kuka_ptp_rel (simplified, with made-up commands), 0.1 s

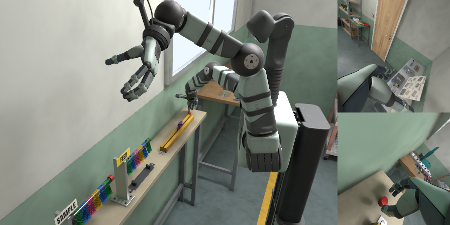R joints 106 49 -5 60 31 -8 38, 398 -703 891, 10 -2 -99, -19 -98 0, 32, tips 13 17 105, 20 61 105, 5 61 105, -8 34 55. L joints 169 -9 -14 60 75 -53 72, 441 419 1549, 79 44 -43, 60 -71 36, 81, tips 13 10 103, 18 -89 104, 3 -89 105, -11 -90 102. Torso joints 814. Base. Camera 226 963 1774, 16 -86 -48, -98 -19 1

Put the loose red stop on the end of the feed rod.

R: PTP_REL {A1 -1.28, A2 -0.12, A3 0.55, A4 -0.57, A5 -0.34, A6 0.04, A7 0.45}
R: GRIP(31.8)
